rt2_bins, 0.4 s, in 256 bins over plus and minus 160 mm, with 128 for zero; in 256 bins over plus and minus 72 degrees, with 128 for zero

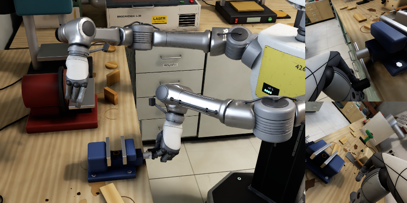R 736 -401 1037, 20 -8 -98, 59 81 5, 15, tips 16 29 122, 18 73 124, 7 46 80, -11 43 71. L 582 -199 833, 20 -35 -92, -58 -79 18, 0, tips 15 -32 134, 22 -43 131, 7 -49 67, -11 -46 60. Camera 1200 405 1645, -59 -59 -55, -72 70 1

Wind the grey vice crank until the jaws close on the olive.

0 130 132 128 127 128 128 219 128 128 128 128 128 128 128 128 128 128 128 128 164 179 133 128 128 128 255 128 130 129 128 132 126 128 128 128 128 128 128
